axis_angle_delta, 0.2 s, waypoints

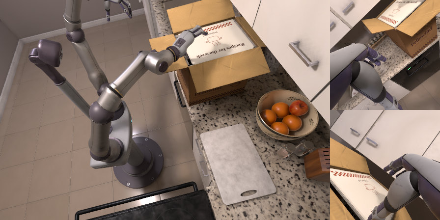R 595 101 419, 54 44 -72, 55 46 70, 106, tips 16 -12 136, 28 115 137, 5 116 138, -18 116 134. L 236 413 435, 0 0 -100, -100 0 0, 106, tips 17 12 136, 28 -115 137, 6 -116 138, -18 -116 134. Camera 462 -597 1010, -5 53 -85, 99 -10 -12

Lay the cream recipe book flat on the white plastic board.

right position: 1.2 0.3 -1.7; rotation: 0.75 -0.66 -0.09 0.7; thumb: 0.0 0.0 0.0; index: 0.0 0.0 0.0; middle: 0.0 0.0 0.0; ring: 0.0 0.0 0.0
